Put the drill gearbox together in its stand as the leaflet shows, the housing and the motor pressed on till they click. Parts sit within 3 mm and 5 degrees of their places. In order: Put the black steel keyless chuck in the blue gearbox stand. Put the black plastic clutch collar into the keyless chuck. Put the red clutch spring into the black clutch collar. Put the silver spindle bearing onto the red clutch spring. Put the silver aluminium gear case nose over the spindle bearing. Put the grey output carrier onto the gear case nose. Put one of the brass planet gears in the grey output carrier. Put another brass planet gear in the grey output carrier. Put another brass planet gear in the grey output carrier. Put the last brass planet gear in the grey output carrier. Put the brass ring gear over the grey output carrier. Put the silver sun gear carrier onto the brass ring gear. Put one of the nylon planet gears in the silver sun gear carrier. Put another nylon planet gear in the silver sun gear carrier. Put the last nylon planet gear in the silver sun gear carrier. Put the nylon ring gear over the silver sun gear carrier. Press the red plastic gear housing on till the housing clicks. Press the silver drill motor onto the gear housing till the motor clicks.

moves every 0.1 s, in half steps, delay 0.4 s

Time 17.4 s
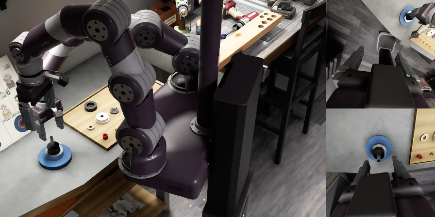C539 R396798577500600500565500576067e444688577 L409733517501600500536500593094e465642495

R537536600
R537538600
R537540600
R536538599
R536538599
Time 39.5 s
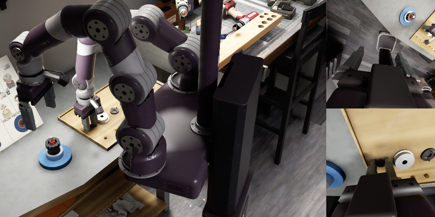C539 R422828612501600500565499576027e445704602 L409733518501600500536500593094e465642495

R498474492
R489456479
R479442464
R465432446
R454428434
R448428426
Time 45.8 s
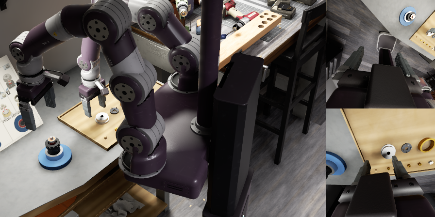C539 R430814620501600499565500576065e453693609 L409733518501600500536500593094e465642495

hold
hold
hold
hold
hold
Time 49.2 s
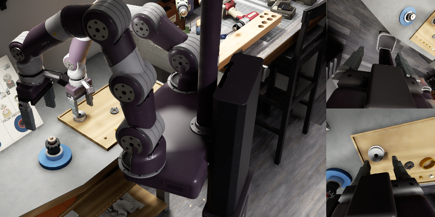C539 R413818627501600500565499576065e447703609 L409733518501600500536500593094e465642495

hold
hold
hold
hold
hold
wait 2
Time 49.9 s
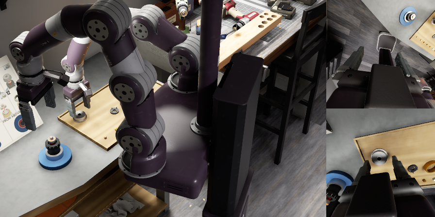C539 R411819627500600500565500576065e447704609 L409733518501600500536500593094e465642495

R497502499
R495508498
R495518498
R496524500
R500522500
R502514499
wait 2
R502498499500500500460
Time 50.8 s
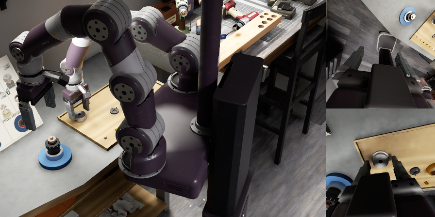C539 R410824627500600500565500576065e446709609 L409733518501600500536500593094e465642495

R502498499500500500460
R502498499500500500460
R502498499500500500490
R502498499500500500490
R502498499500500500490
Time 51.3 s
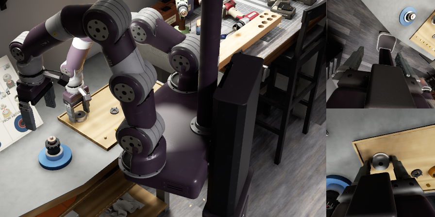C539 R410825627500600500565500576048e446710609 L409733518501600500536500593094e465642495

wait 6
R501498497
hold
hold
hold
R501490497
R501478493
R495460478
R490446460
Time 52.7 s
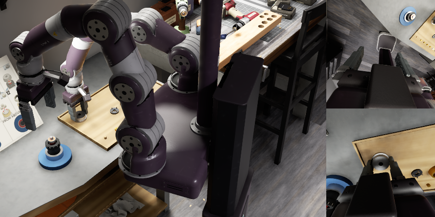C539 R410825627500600500565500576047e445710609 L409733518501600500536500593094e465642495

R485438438
R480436423500500500500
R477438413
R477440408
R477440408
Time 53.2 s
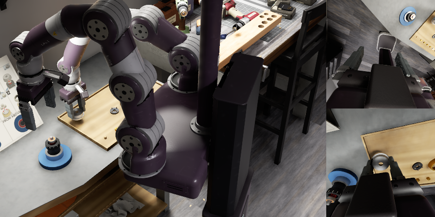C539 R408815619500600500565500576047e445700603 L409733518501600500536500593094e465642495

R477440408
R476444407
R476452407
R479468416
R481482429
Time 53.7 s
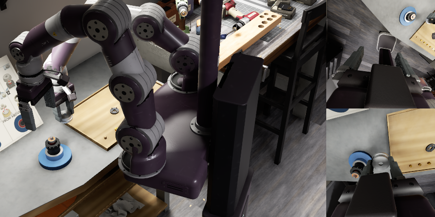C539 R401799596500600500565500576047e445688588 L409733518501600500536500593094e465642495

R485496449
R493504470
R497502486
hold
hold
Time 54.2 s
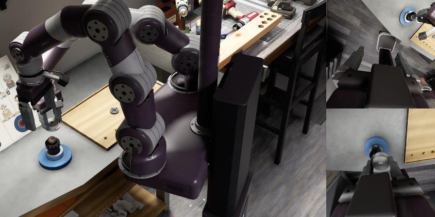C539 R395793576500600500565500576047e445686576 L409733517501600500536500593094e465642495

hold
hold
R503498501
hold
R504498503
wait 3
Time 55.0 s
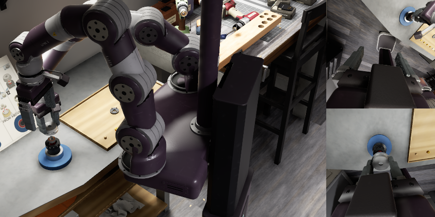C539 R394793574500600500565500576047e445687575 L409733518501600500536500593094e465642495

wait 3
R500504496
R500510491
R500522491
R501530493
R501528497
R502522499
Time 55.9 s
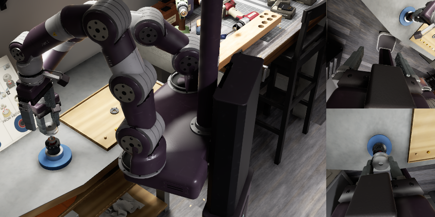C539 R394794573500600500565500576047e444688574 L409733518501600500536500593094e465642495

R503516501
R504514500
R503512501
R502514499
R503516501
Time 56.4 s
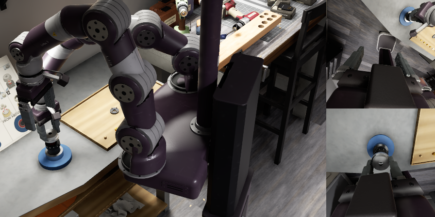C539 R394801572500600500565500576047e442693574 L409733518501600500536500593094e465642495

R503514501
R503508501
hold
hold
R502498499500500500510
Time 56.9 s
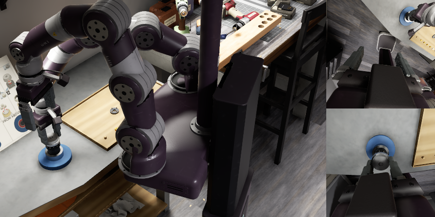C539 R394806572500600500565500576047e441696574 L409733518501600500536500593094e465642495

hold
hold
hold
R503496501
R504488503
R505476504
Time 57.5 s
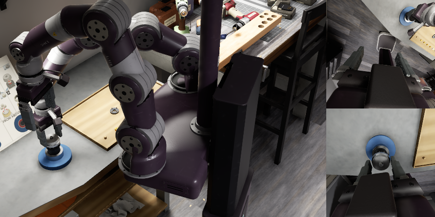C539 R394806572500600500565500576057e441696574 L409733518501600500536500593094e465642495

R511460512
R520452526
R536458547
R551476563502500499495
R563498577e515468546 Le500500500
R567514585
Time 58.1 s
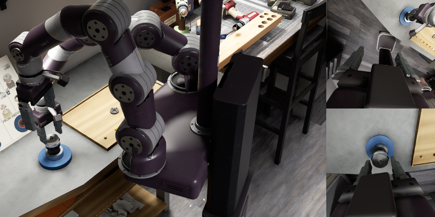C539 R395800574500600500565500576057e444690575 L409733517501600500536500593094e465642495

R569526588
R566534587
R568540586
R567542585
R567542585
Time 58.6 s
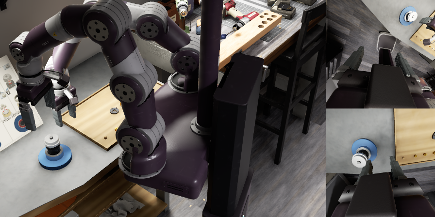C539 R409798592500600500565500576052e448682588 L409733518501600500536500593094e465642495

R565542586
R567542585
R563542582
R559540573
R548534561
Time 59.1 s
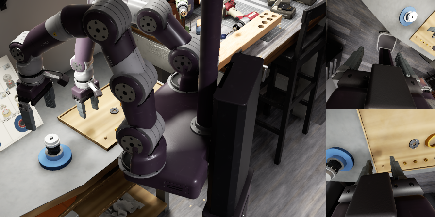C539 R426809615500600500565500576052e452688606 L409733518501600500536500593094e465642495

R533524541
R520514526
R510506511
hold
R502498499500500500500
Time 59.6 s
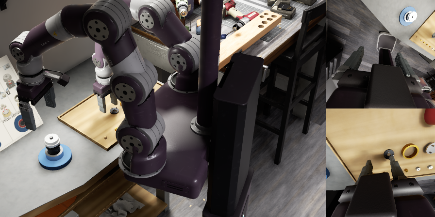C539 R441819633500600500565500576052e458696620 L409733518501600500536500593094e465642495

hold
hold
hold
hold
hold
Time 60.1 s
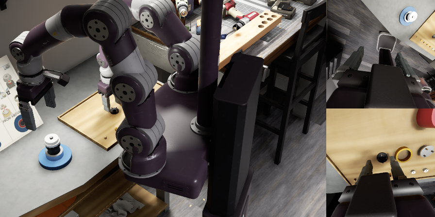C539 R443821636500600500565500576052e459696622 L409733518501600500536500593094e465642495

R501498497
hold
R501498497
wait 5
R504502503
R506510503
R506522503
R504528503
R501524502
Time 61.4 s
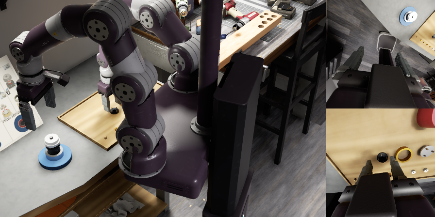C539 R443821636500600500565500576052e459697622 L409733518501600500536500593094e465642495

R502518499
hold
hold
hold
R502498499
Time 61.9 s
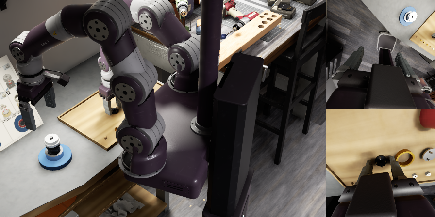C539 R443827637500600500565500576052e458702623 L409733518501600500536500593094e465642495

R502498499500500500460
R502498499500500500460
R502498499500500500460
hold
hold
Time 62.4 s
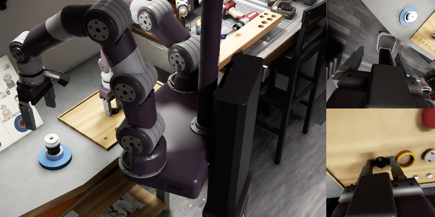C539 R444828637500600500565500576040e458703624 L409733518501600500536500593094e465642495

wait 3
R498488496
R496478493
R487464480
R476456463
R461450443
R449452429
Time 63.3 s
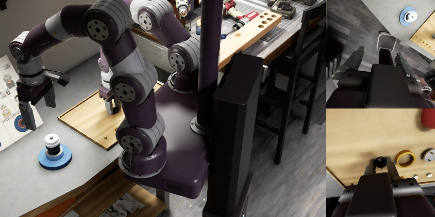C539 R443826636500600500565500576035e458701623 L409733518501600500536500593094e465642495

R443454421
R439456419
R438456417
R441458418
R439458419
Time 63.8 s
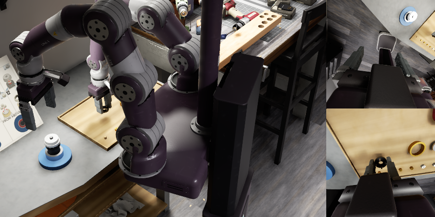C539 R432814622501600501565499576035e453691609 L409733518501600500536500593094e465642495

R439458419
R439458419
R438458417
R438462417
R442470420
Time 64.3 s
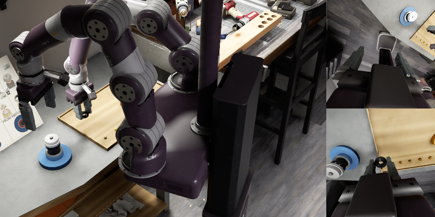C539 R416803600501600501565499576035e449684592 L409733518501600500536500593094e465642495

R446482427
R454492438
R469500458
R483504475
R493504490
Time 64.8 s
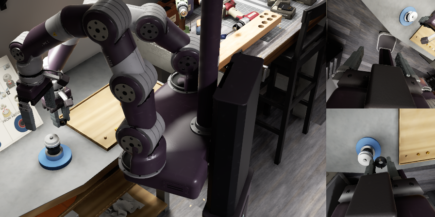C539 R400795580501600501565499576035e446684578 L409733518500600500536500593094e465642495

hold
hold
hold
hold
hold
